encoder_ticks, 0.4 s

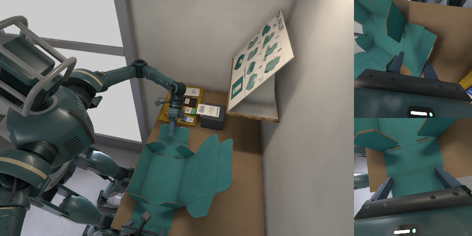R joints 61 71 -69 108 -71 65 -57, 419 -236 818, 4 58 -82, 100 -8 0, 110. L joints 69 59 -66 103 -71 75 -143, 444 178 866, -4 -59 -81, 5 81 -59, 47. Torso joints 281. Base. Camera 565 -461 1637, -11 69 -72, 99 15 0
2748,2857,1264,3282,1237,2793,1400,110,2830,2714,1292,3223,1240,2905,416,47,281,0,0,2048

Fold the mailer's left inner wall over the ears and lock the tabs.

2739,2853,1256,3282,1225,2780,1395,110,2815,2725,1293,3207,1247,2907,386,0,280,0,0,2048
